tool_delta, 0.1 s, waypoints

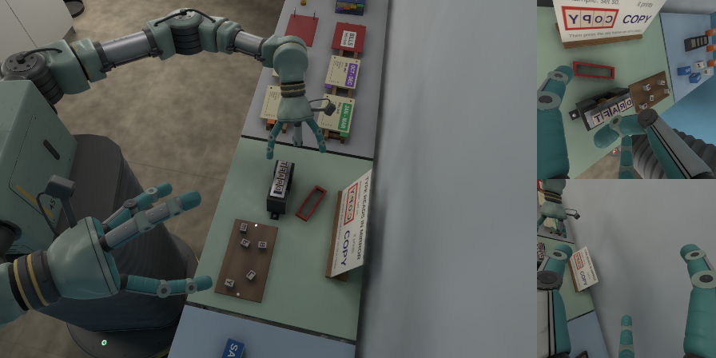R -108 431 188, 86 20 48, 52 -32 -79, 142, tips 0 -82 147, 71 41 147, -71 41 147. L 75 770 527, 10 77 -63, 7 -64 -77, 110, tips 0 -29 102, 70 -40 147, -69 -40 147. Camera 959, 0 86 51, 100 0 0

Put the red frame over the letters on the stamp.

R500501501 L532521535509524465500t500500500i499500500m500500500
